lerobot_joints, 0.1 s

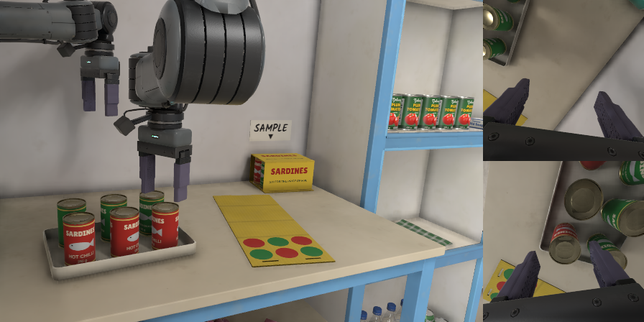R joints -6 11 -65 101 29 -89 25, 198 20 127, 0 0 -100, -20 98 0, 72. L joints -33 2 7 135 24 -103 -29, 229 319 252, 0 0 -100, 0 100 0, 94. Torso joints 711. Base. Camera -255 -583 361, 73 65 -22, 68 -73 6
{"right_j1.pos": -5.7, "right_j2.pos": 11.0, "right_j3.pos": -65.2, "right_j4.pos": 100.9, "right_j5.pos": 28.7, "right_j6.pos": -88.7, "right_j7.pos": 25.3, "right_grip.pos": 77, "left_j1.pos": -33.5, "left_j2.pos": 1.9, "left_j3.pos": 7.0, "left_j4.pos": 135.2, "left_j5.pos": 24.3, "left_j6.pos": -103.2, "left_j7.pos": -28.6, "left_grip.pos": 100, "t1.pos": 710.7, "forward.pos": 0.0, "left.pos": 0.0, "turn_left.pos": 0.0}

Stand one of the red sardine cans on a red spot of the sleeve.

{"right_j1.pos": -8.1, "right_j2.pos": 9.0, "right_j3.pos": -61.8, "right_j4.pos": 95.9, "right_j5.pos": 27.1, "right_j6.pos": -83.2, "right_j7.pos": 23.4, "right_grip.pos": 77, "left_j1.pos": -33.5, "left_j2.pos": 1.9, "left_j3.pos": 7.0, "left_j4.pos": 135.2, "left_j5.pos": 24.3, "left_j6.pos": -103.2, "left_j7.pos": -28.6, "left_grip.pos": 100, "t1.pos": 710.6, "forward.pos": 0.0, "left.pos": 0.0, "turn_left.pos": 0.0}
